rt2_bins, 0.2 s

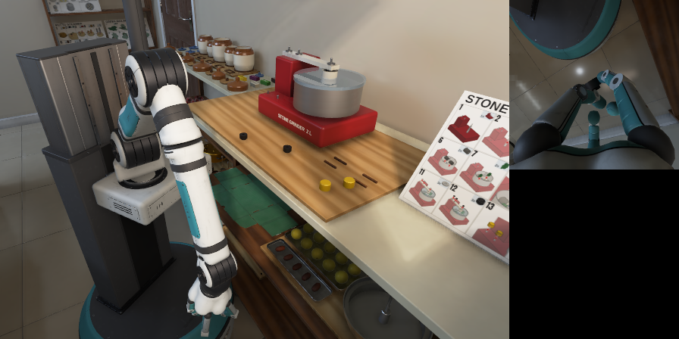R 382 -146 571, -30 14 -95, 86 -39 -33, 32, tips 0 18 123, 19 -5 151, 16 22 108, -16 22 108, -19 -4 151. Base. Camera 755 -560 1347, -41 75 -53, 88 48 0

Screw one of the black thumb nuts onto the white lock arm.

0 144 121 160 123 119 128 205 128 128 128 128 128 128 128 128 128 128 128 128 128 128 128 128 128 128
